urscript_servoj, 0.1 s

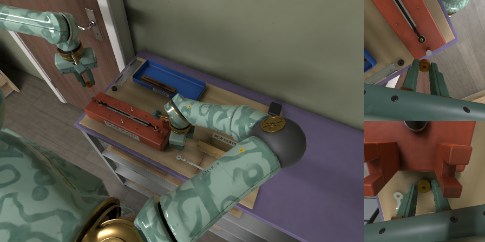R joints 114 35 -129 116 -109 68 -45, 416 -169 27, 0 0 -100, 97 24 0, 28. L joints 120 46 -108 118 132 -97 142, 422 191 164, -1 -1 -100, -70 72 0, 20. Torso joints 314. Base. Camera 101 -322 739, 48 23 -85, 44 -90 1
servoj([1.9875, 0.6034, -2.2457, 2.0291, -1.9084, 1.1926, -0.7922]) # right
rq_move(191) # right
servoj([2.0891, 0.8083, -1.8903, 2.0663, 2.3016, -1.6930, 2.4859]) # left
rq_move(209) # left
set_torso([0.314])
set_base([0.000, 0.000, 0.0000])

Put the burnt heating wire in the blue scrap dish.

servoj([1.9959, 0.6065, -2.2439, 2.0358, -1.9040, 1.1979, -0.7950]) # right
rq_move(175) # right
rq_move(255) # left
set_base([0.000, 0.000, 0.0001])
